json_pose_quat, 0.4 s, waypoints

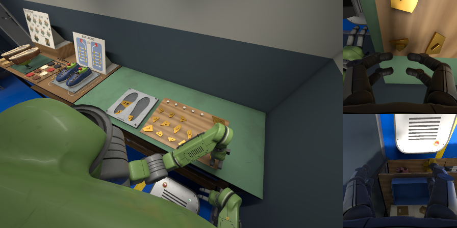R 189 -188 686, 0 0 -100, 0 100 0, 126, tips 18 -74 147, 18 74 147, -18 74 147, -18 -74 147. L 363 -118 873, 1 -28 -96, 100 3 0, 27, tips 18 21 131, 18 -21 130, -18 -21 130, -18 22 130. Base. Head 27 54. Camera 95 32 1533, 52 27 -81, 46 -89 0
{"right": {"position": [0.189, -0.188, 0.686], "rotation": [0.000, 0.000, -1.000, -0.001], "gripper": 0.126, "thumb": [0.018, -0.074, 0.147], "index": [0.018, 0.074, 0.147], "middle": [-0.018, 0.074, 0.147], "ring": [-0.018, -0.074, 0.147]}, "left": {"position": [0.363, -0.118, 0.873], "rotation": [0.101, 0.689, 0.711, -0.096], "gripper": 0.027, "thumb": [0.018, 0.021, 0.131], "index": [0.018, -0.021, 0.130], "middle": [-0.018, -0.021, 0.130], "ring": [-0.018, 0.022, 0.130]}, "base": [0.000, 0.000, 0.000], "head": [0.473, 0.951]}

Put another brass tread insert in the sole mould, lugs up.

{"right": {"rotation": [0.000, 0.000, -1.000, 0.000]}, "left": {"position": [0.362, -0.119, 0.855], "thumb": [0.018, 0.019, 0.131], "index": [0.018, -0.020, 0.130], "middle": [-0.018, -0.020, 0.130], "ring": [-0.018, 0.020, 0.130]}}
